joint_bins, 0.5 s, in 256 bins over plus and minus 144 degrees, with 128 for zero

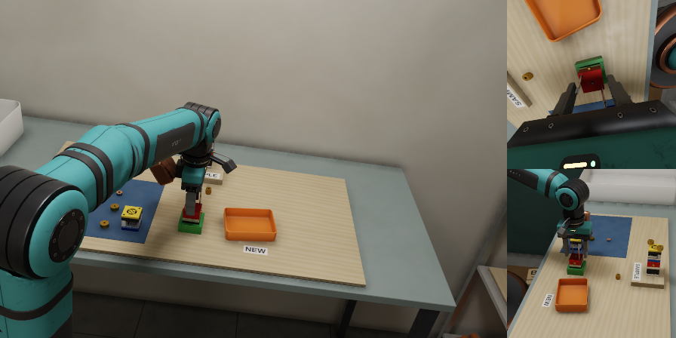R joints 4 -3 108 0 74 -105, 620 -35 907, 0 0 -100, -98 -20 0, 56. Camera -322 -348 1652, 83 15 -53, 26 -96 13

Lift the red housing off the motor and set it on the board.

128 128 129 128 127 128 130
